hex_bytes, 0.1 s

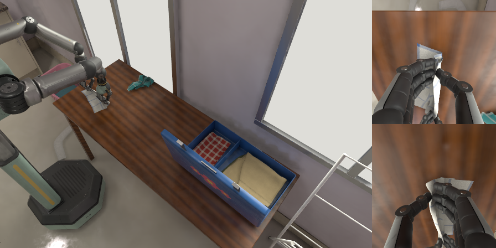R -544 1407 1255, -7 100 -5, -72 -9 -69, 0, tips 0 -13 146, 23 8 147, 0 3 142, -23 8 147. L -684 1407 1376, -5 100 -8, 68 9 72, 0, tips 0 11 145, 23 -8 146, 0 -6 145, -23 -8 147. Base. Camera 1452, 0 80 60, 100 0 0

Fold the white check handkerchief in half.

8017B08297E27EE7FCFFF80080080080080080080080080080080080080485282F800800800FFF800800800800800800800800800800800800800800800
